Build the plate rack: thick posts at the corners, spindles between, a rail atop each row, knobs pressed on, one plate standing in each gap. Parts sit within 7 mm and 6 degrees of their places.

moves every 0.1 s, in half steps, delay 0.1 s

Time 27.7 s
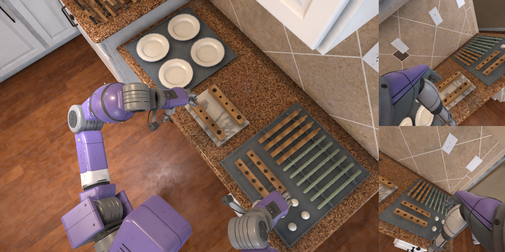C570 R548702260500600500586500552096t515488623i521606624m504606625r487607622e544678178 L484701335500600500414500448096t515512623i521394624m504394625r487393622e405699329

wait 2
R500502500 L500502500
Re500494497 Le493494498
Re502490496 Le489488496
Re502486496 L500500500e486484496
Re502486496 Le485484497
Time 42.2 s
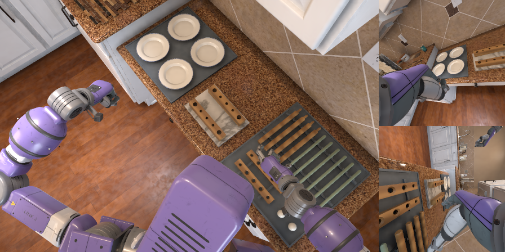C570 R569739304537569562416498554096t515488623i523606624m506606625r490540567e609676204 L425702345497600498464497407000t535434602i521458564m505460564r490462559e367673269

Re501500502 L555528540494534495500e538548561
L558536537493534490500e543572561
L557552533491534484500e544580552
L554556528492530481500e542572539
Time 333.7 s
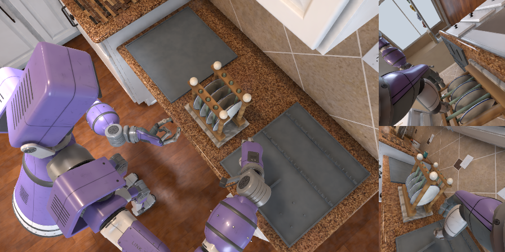C570 R539722303503598517518483597036t515521624i524572626m507573626r490540566e489680214 L474735335577500564436500577039t515480625i524426625m506425625r490460566e370744375

hold
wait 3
L502502501
hold
hold
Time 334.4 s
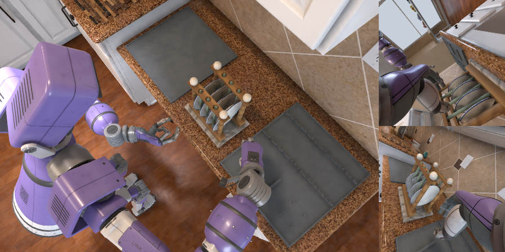C570 R539722303503598517518483597036t515521624i524572626m507573626r490540566e489680214 L473735335577500564436500577039t515480625i524426625m506425625r490460566e369745375

hold
hold
hold
hold
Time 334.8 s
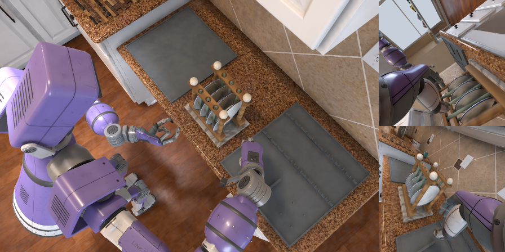C570 R539722303503598517518483597036t515521624i524572626m507573626r490540566e489680214 L474735335577500564436500577039t515480625i524426625m506425625r490460566e369745375

hold
hold
hold
hold
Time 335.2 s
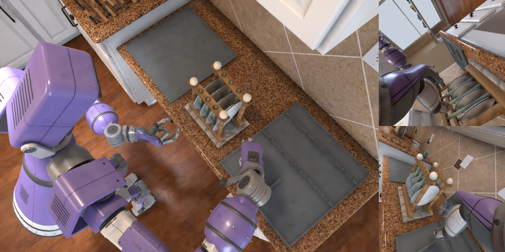C570 R539722303503598517518483597036t515521624i524572626m507573626r490540566e489680214 L474735335577500564436500577039t515480625i524426625m506425625r490460566e369745375

done
